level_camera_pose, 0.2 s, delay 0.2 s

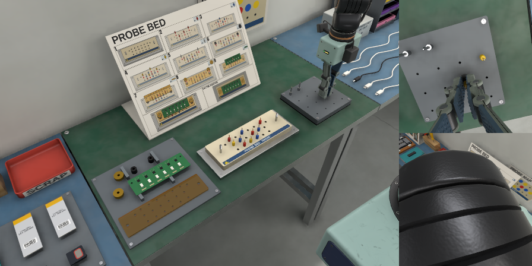R 349 645 772, 0 100 0, 83 0 56, 7. Base. Camera 690, -4 72 69, 100 5 0
R587661443500600500583500556007 B500500500

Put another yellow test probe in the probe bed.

R587656443500600500583500556000
